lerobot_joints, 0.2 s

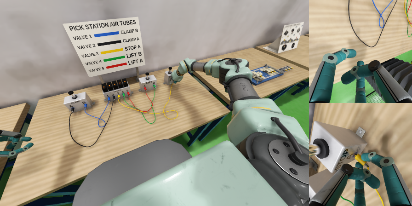R joints 84 48 -110 60 -101 44 4, 683 -442 53, 49 1 -87, -87 -1 -49, 20, tips 0 28 100, 12 3 145, -12 4 146. L joints 100 82 -105 103 -88 75 -71, 444 394 176, 21 -46 -86, 36 -78 50, 28, tips 0 -28 103, 17 -9 146, -16 -9 146. Torso joints 427. Base. Head -23 50. Camera 96 -29 608, 59 -25 -77, -39 -92 0
{"right_j1.pos": 84.2, "right_j2.pos": 47.6, "right_j3.pos": -109.9, "right_j4.pos": 60.4, "right_j5.pos": -101.0, "right_j6.pos": 44.2, "right_j7.pos": 4.5, "right_grip.pos": 14, "right_thumb_x.pos": 0.0, "right_thumb_y.pos": 28.0, "right_thumb_z.pos": 100.0, "right_index_x.pos": 12.2, "right_index_y.pos": 3.5, "right_index_z.pos": 145.4, "right_middle_x.pos": -12.5, "right_middle_y.pos": 3.5, "right_middle_z.pos": 145.9, "left_j1.pos": 99.9, "left_j2.pos": 81.7, "left_j3.pos": -104.9, "left_j4.pos": 103.3, "left_j5.pos": -88.0, "left_j6.pos": 75.0, "left_j7.pos": -71.3, "left_grip.pos": 20, "left_thumb_x.pos": 0.0, "left_thumb_y.pos": -28.3, "left_thumb_z.pos": 102.5, "left_index_x.pos": 16.9, "left_index_y.pos": -9.3, "left_index_z.pos": 146.4, "left_middle_x.pos": -16.5, "left_middle_y.pos": -9.3, "left_middle_z.pos": 146.3, "t1.pos": 426.8, "forward.pos": 0.0, "left.pos": 0.0, "turn_left.pos": 0.0, "pan.pos": -22.9, "tilt.pos": 50.0}

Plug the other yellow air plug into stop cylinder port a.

{"right_j1.pos": 84.1, "right_j2.pos": 47.6, "right_j3.pos": -109.8, "right_j4.pos": 60.2, "right_j5.pos": -101.0, "right_j6.pos": 44.1, "right_j7.pos": 4.4, "right_grip.pos": 21, "right_thumb_x.pos": 0.0, "right_thumb_y.pos": 27.9, "right_thumb_z.pos": 99.3, "right_index_x.pos": 18.7, "right_index_y.pos": 7.1, "right_index_z.pos": 144.4, "right_middle_x.pos": -19.0, "right_middle_y.pos": 7.2, "right_middle_z.pos": 144.9, "left_j1.pos": 99.9, "left_j2.pos": 81.8, "left_j3.pos": -104.9, "left_j4.pos": 103.4, "left_j5.pos": -88.0, "left_j6.pos": 75.0, "left_j7.pos": -71.3, "left_grip.pos": 20, "left_thumb_x.pos": 0.0, "left_thumb_y.pos": -28.3, "left_thumb_z.pos": 102.6, "left_index_x.pos": 17.1, "left_index_y.pos": -9.3, "left_index_z.pos": 146.5, "left_middle_x.pos": -17.0, "left_middle_y.pos": -9.6, "left_middle_z.pos": 146.4, "t1.pos": 426.8, "forward.pos": 0.0, "left.pos": 0.0, "turn_left.pos": 0.0, "pan.pos": -22.9, "tilt.pos": 50.0}
